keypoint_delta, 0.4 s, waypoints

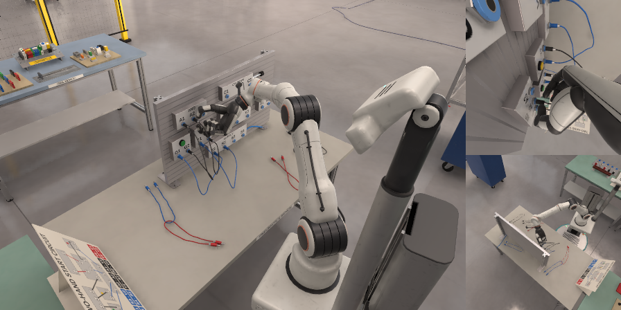R -149 764 1172, -97 -6 -22, -3 99 -14, 10, tips 25 44 154, 25 90 156, 9 61 104, -14 58 90, -31 56 83. Base. Camera 1093, 0 63 78, 100 -1 0

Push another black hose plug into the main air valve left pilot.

R501500501t500500500i500500500m500501501r500499503l501500502 B500500500
